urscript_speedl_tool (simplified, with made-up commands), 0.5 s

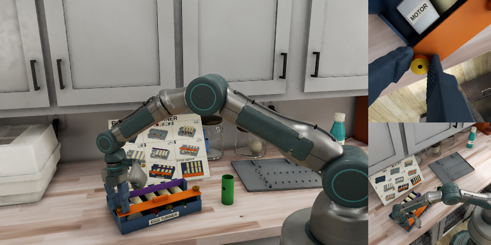R -220 553 906, 11 99 -6, 87 -13 -47, 27. Base. Camera 648, -1 26 97, 100 2 0

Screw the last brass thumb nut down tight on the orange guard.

speedl(in_tool([-0.027, -0.006, 0.000, 0.01, -0.26, 2.02]), a=5)
rq_move(255)
set_base([0.000, 0.000, 0.000])
